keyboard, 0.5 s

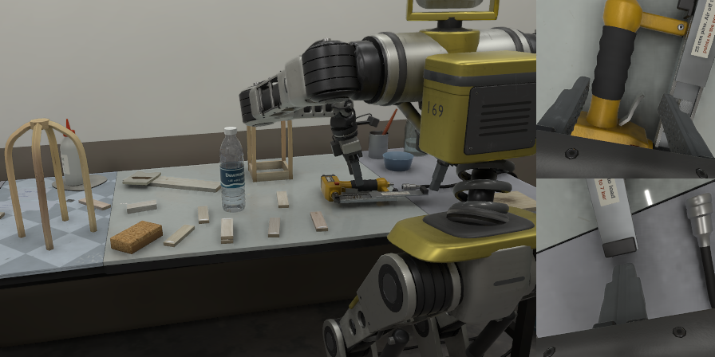R 437 494 1338, -26 97 -2, -7 0 100, 0. L 233 478 1391, 26 96 9, 7 7 -100, 70. Base. Camera 539, -1 33 94, 100 2 0

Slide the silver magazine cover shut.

L> d21 f37 w19 i2 l4 x40
